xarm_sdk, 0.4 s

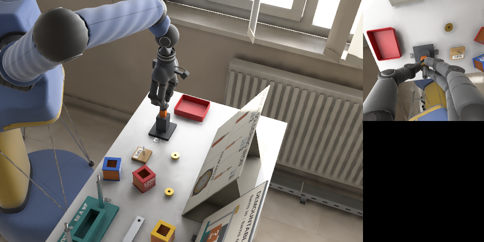R 561 -301 149, -1 -1 -100, -65 -76 1, 7, tips 0 -16 176, 15 11 178, -15 16 177. Camera 409 -1487 1182, 13 71 -69, 99 -13 5
arm.set_servo_cartesian([560.8, -301.0, 148.8, 179.2, 0.0, -40.3])
arm.set_gripper_position(40)
arm.move_thumb(0.0, -16.2, 175.7)
arm.move_index(15.2, 10.8, 177.9)
arm.move_middle(-15.2, 16.0, 177.3)

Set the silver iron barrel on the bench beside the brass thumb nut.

arm.set_servo_cartesian([560.1, -300.6, 154.4, 179.2, 0.0, -40.5])
arm.set_gripper_position(0)
arm.move_thumb(0.0, -8.3, 172.7)
arm.move_index(15.2, 2.7, 174.9)
arm.move_middle(-15.2, 8.9, 175.3)
